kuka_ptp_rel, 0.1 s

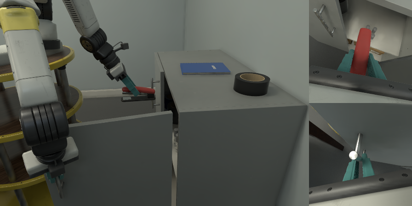R joints -16 79 -32 70 -148 -68 -5, 588 -111 672, -46 11 -88, 23 97 0, 12. L joints -25 57 -40 139 9 -27 -132, 474 316 757, 30 44 -84, 80 -60 -3, 35. Camera 1101 -267 1114, -60 67 -44, 75 66 -2

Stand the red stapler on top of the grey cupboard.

R: GRIP(0.0)
L: PTP_REL {A1 -3.54, A2 -3.12, A3 -3.02, A4 0.42, A5 0.08, A6 3.40, A7 -1.78}
L: GRIP(25.8)
